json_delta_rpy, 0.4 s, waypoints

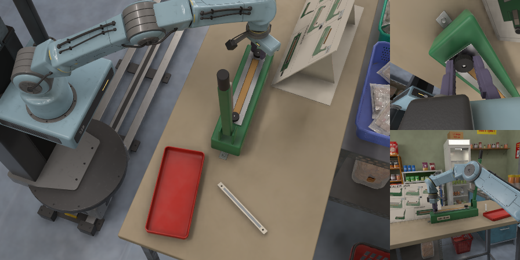R 648 314 90, 0 1 -100, 89 -46 0, 27. Base. Camera 823 -599 1329, -18 42 -89, 94 34 -3

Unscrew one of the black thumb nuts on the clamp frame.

{"arm": {"position": {"x": -0.3, "y": -13.0, "z": 1.0}, "rotation": {"roll": -0.6, "pitch": -0.4, "yaw": 48.1}, "grip": 0.29}, "base": {"forward": 0.0, "left": 1.0, "turn_left": 0.0}}
